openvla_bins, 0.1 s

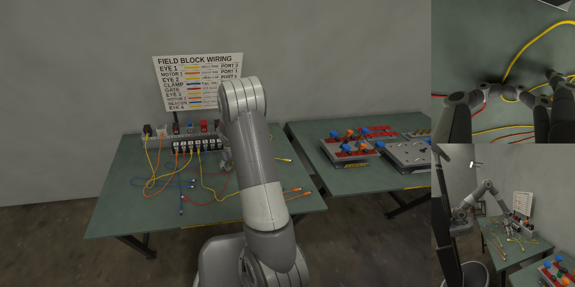R 105 140 972, 19 70 69, 95 -30 4, 0, tips 0 -12 159, 30 95 176, 0 6 161, -30 95 176. Base. Head -8 47. Camera 815, 0 -68 -73

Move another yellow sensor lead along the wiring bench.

128 128 128 128 128 128 0 128 119 131 128 134 125 128 140 133 128 135 123 128 128 128 128 128
